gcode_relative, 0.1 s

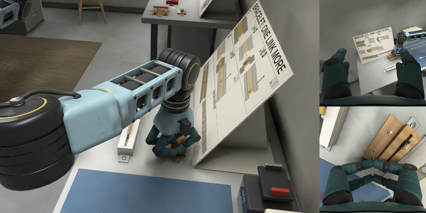R 561 -49 21, 0 0 -100, 92 38 0, 0, tips 19 -5 109, 19 6 109, -19 6 109, -19 -6 109. L 386 309 393, 84 -46 -30, -51 -85 -15, 112, tips 19 66 131, 19 -66 131, -19 -66 131, -19 66 131. Base. Camera 461 -543 527, 11 79 -60, 99 -11 3

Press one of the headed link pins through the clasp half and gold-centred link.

T1 G91 G1 X-1.8 Y-1.0 Z0.6 A0.2 B-0.1 C-2.0 S0.0
